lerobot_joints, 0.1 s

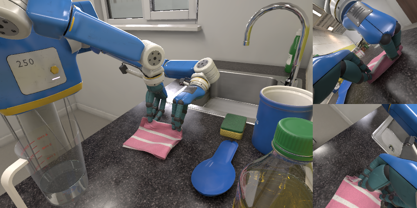R joints 113 6 -109 70 -49 50 153, 479 181 38, 4 -42 -91, -8 90 -42, 0, tips 13 32 124, 20 47 124, 4 46 126. L joints 33 47 -19 81 113 -77 -71, 574 190 38, 4 -45 -89, -7 89 -45, 0, tips 16 -38 125, 22 -52 126, 5 -50 125. Torso joints 614. Camera 865 -225 384, -59 66 -46, 76 64 -6
{"right_j1.pos": 112.8, "right_j2.pos": 6.4, "right_j3.pos": -108.8, "right_j4.pos": 69.9, "right_j5.pos": -49.0, "right_j6.pos": 50.2, "right_j7.pos": 153.4, "right_grip.pos": 0, "right_thumb_x.pos": 12.6, "right_thumb_y.pos": 32.0, "right_thumb_z.pos": 124.3, "right_index_x.pos": 20.0, "right_index_y.pos": 46.8, "right_index_z.pos": 124.2, "right_middle_x.pos": 4.0, "right_middle_y.pos": 46.4, "right_middle_z.pos": 125.6, "left_j1.pos": 33.0, "left_j2.pos": 46.7, "left_j3.pos": -19.4, "left_j4.pos": 80.7, "left_j5.pos": 112.6, "left_j6.pos": -76.7, "left_j7.pos": -71.1, "left_grip.pos": 0, "left_thumb_x.pos": 16.0, "left_thumb_y.pos": -37.7, "left_thumb_z.pos": 125.0, "left_index_x.pos": 22.2, "left_index_y.pos": -51.6, "left_index_z.pos": 126.1, "left_middle_x.pos": 4.7, "left_middle_y.pos": -50.3, "left_middle_z.pos": 125.2, "t1.pos": 613.7}

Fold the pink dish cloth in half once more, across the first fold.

{"right_j1.pos": 115.7, "right_j2.pos": 13.3, "right_j3.pos": -108.1, "right_j4.pos": 76.9, "right_j5.pos": -48.4, "right_j6.pos": 51.0, "right_j7.pos": 153.2, "right_grip.pos": 0, "right_thumb_x.pos": 16.2, "right_thumb_y.pos": 44.5, "right_thumb_z.pos": 121.1, "right_index_x.pos": 19.6, "right_index_y.pos": 40.0, "right_index_z.pos": 121.2, "right_middle_x.pos": 4.8, "right_middle_y.pos": 42.2, "right_middle_z.pos": 123.3, "left_j1.pos": 34.7, "left_j2.pos": 46.1, "left_j3.pos": -19.5, "left_j4.pos": 83.4, "left_j5.pos": 114.9, "left_j6.pos": -74.3, "left_j7.pos": -67.5, "left_grip.pos": 0, "left_thumb_x.pos": 15.8, "left_thumb_y.pos": -50.7, "left_thumb_z.pos": 120.8, "left_index_x.pos": 20.5, "left_index_y.pos": -42.3, "left_index_z.pos": 122.3, "left_middle_x.pos": 4.2, "left_middle_y.pos": -46.8, "left_middle_z.pos": 122.8, "t1.pos": 613.2}
